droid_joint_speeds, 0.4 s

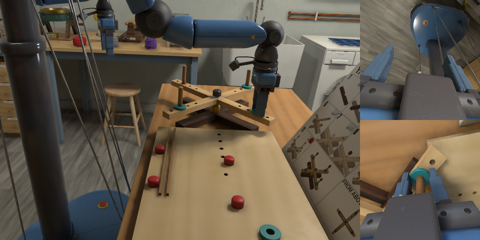R joints 17 16 74 0 -90 8, 515 -348 87, 0 0 -100, -43 -90 0, 35. L joints -7 -46 141 0 -96 7, 165 205 176, 0 0 -100, 0 -100 0, 94. Torso joints 840. Base. Camera -48 -1035 438, 36 83 -42, 92 -39 3

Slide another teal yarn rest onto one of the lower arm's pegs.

[0.00, -0.01, 0.03, 0.00, -0.02, 0.00, 0.43, 0.00, 0.00, 0.00, 0.00, 0.00, 0.00, 0.00, 0.000, 0.000, 0.000, 0.000]
